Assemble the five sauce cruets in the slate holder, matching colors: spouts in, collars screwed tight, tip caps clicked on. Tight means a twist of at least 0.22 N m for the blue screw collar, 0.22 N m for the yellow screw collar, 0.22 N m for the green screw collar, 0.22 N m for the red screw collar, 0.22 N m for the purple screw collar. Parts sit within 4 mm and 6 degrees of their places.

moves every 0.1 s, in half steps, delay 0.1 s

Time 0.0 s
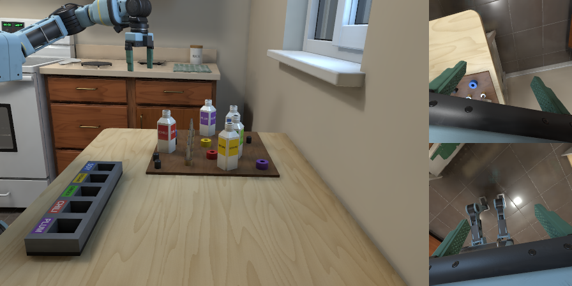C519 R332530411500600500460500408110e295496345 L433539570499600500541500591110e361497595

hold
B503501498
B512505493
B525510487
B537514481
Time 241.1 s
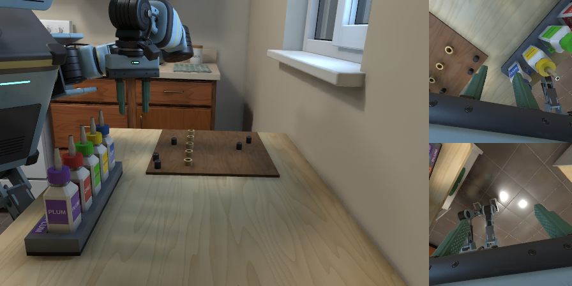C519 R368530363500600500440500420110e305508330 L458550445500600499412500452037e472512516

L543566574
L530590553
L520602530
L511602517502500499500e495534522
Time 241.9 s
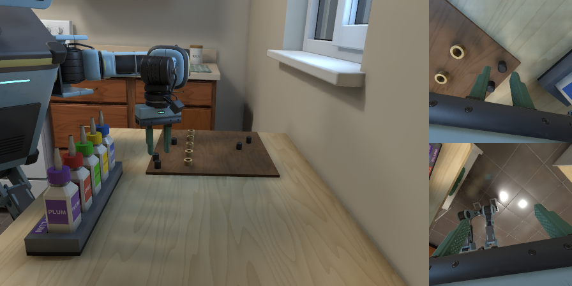C519 R368530363500600500440500420110e305508330 L467581462500600500412500452034e470528538

L500500500
hold
L500502500
L496512498
L495524497
L496536498
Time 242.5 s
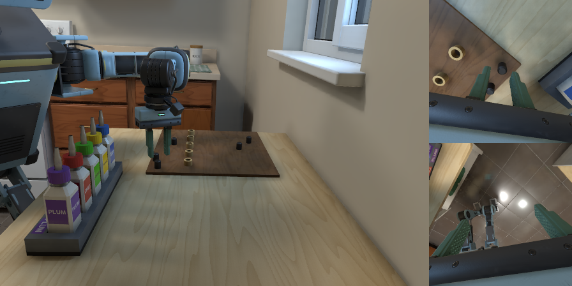C519 R368530363500600500440500420110e305508330 L467583461500600500412500452034e470529538

L499540498
L500528500
hold
hold
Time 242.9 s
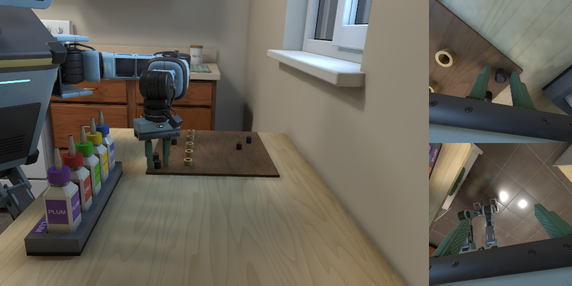C519 R368530363500600500440500420110e305508330 L466590461500600500412500452034e470532538

L500498500500500500473
hold
L500500500
hold
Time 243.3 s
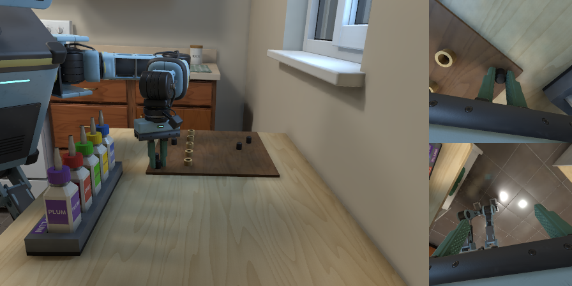C519 R368530363500600500440500420110e305508330 L466590461500600500412500452019e470532538

hold
hold
L499478498
L497454490
L488434460
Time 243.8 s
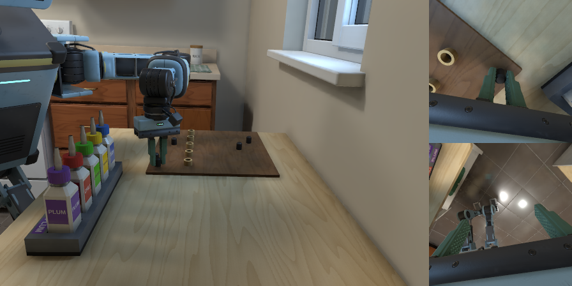C519 R368530363500600500440500420110e305508330 L466587461500600500412500452017e470532538

L478426433e520462429
L470430410e520458401
L467438397e514464385
L466440393e507464386
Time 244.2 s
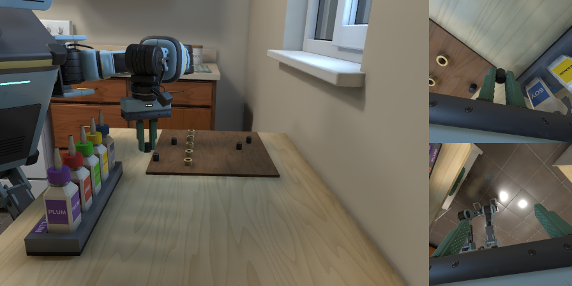C519 R368530363500600500440500420110e305508330 L461572445500600500412500452017e473525524

L465442394e495464387
L465442394e485462388
L465444394
L466444393
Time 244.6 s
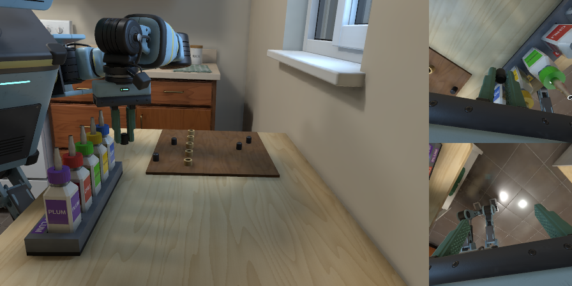C519 R368530363500600500440500420110e305508330 L454561425500600501412500452017e473517499

L466442393
L465444394e446460394
L466444396
L466446396
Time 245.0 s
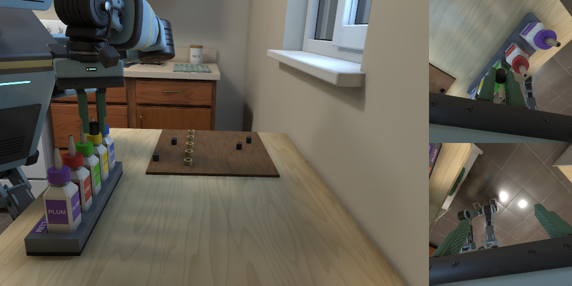C519 R368530363500600500440500420110e305508330 L446546399500600501412500452017e463509475

L468456402
L477482425
L487504453
L498510478
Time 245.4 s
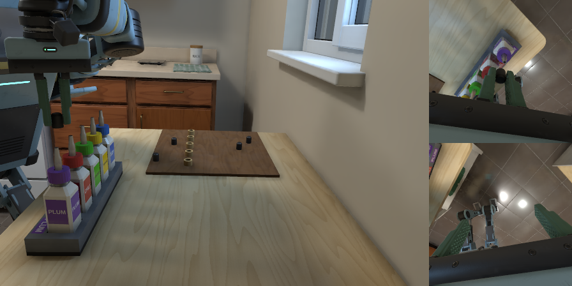C519 R367530362500600500440500420110e305508330 L439540380500600501412500452017e448505455

L501506494
L502502499
hold
hold
L501514502e505502503
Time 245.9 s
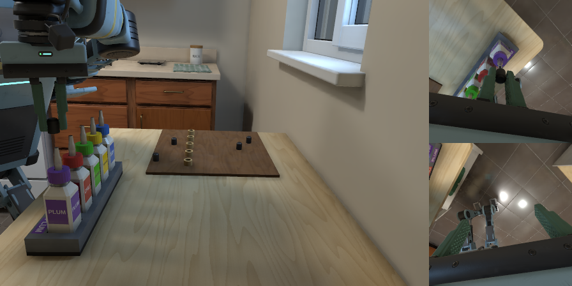C519 R368530363500600500440500420110e305508330 L439541378500600500412500452017e446506453

L500530503e511506507
L501538502
L500536500
L500530500
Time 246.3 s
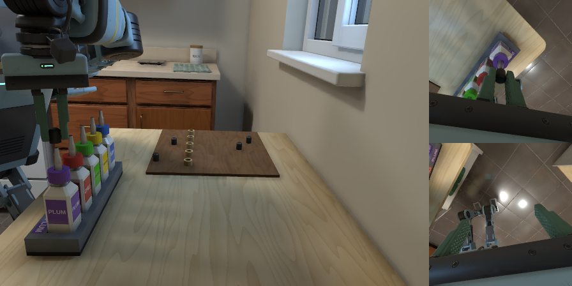C519 R368530363500600500440500420110e305508330 L439546379500600500412500452017e447507453

L500526500
L500522500
L500520500
L500522500
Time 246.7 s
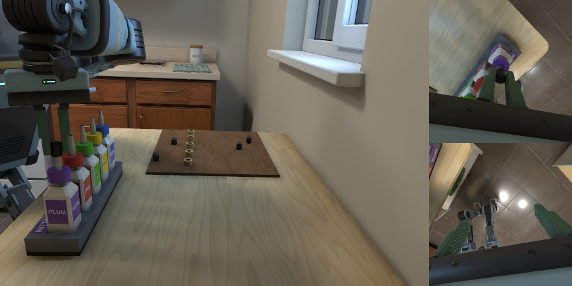C519 R368530363500600500440500420110e305508330 L439551379500600500412500452017e449510454

hold
hold
L502506499
L502494499
L500492500
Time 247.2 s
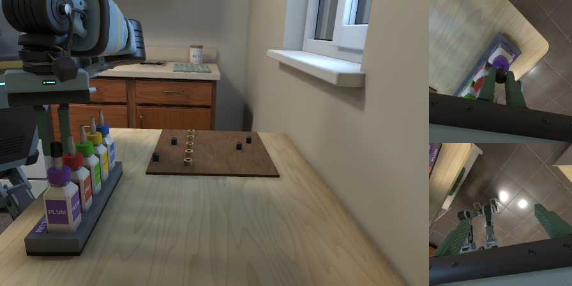C519 R367530363500600500440500420110e305508330 L439551379500600500412500452017e449510454

hold
hold
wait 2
L500502500
L500506500500500500513
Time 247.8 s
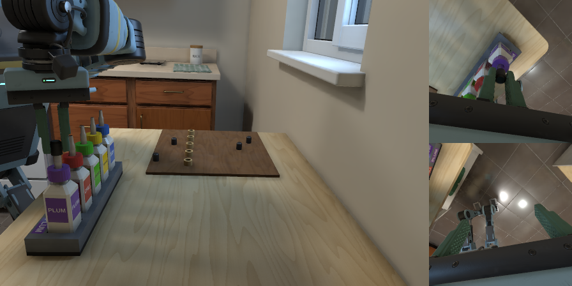C519 R368530363500600500440500420110e305508330 L439550379500600500412500452017e449510454

L500506500
hold
hold
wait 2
L500478500
